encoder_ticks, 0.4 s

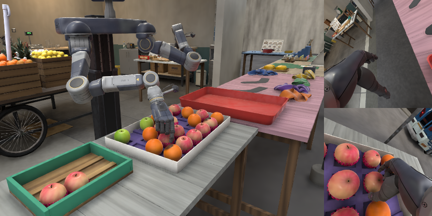R joints 22 58 -76 76 22 -78 67, 608 -106 855, -1 0 -100, 96 -29 -1, 45, tips 15 5 125, 15 88 125, 6 44 74, -10 40 65, -21 39 59. L joints 42 72 55 118 -69 -97 -26, 43 578 1068, 0 0 -100, 50 -87 1, 96, tips 15 12 123, 21 -106 124, 4 -106 125, -13 -107 122, -28 -104 102. Torso joints 573. Base. Camera 1243 -681 1257, -72 62 -31, 66 75 -1
2300,2713,1184,2907,2303,1155,2812,45,15,5,125,15,88,125,6,44,74,-10,40,65,-21,39,59,2525,2862,2673,3390,1267,946,1757,96,15,12,123,21,-106,124,4,-106,125,-13,-107,122,-28,-104,102,573,0,0,2048

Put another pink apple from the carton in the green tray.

2303,2706,1177,2908,2290,1163,2817,28,15,10,124,15,80,126,6,44,75,-10,41,66,-21,39,60,2525,2862,2673,3390,1266,946,1757,96,15,12,123,21,-106,124,4,-106,125,-13,-107,122,-28,-104,102,573,0,0,2048
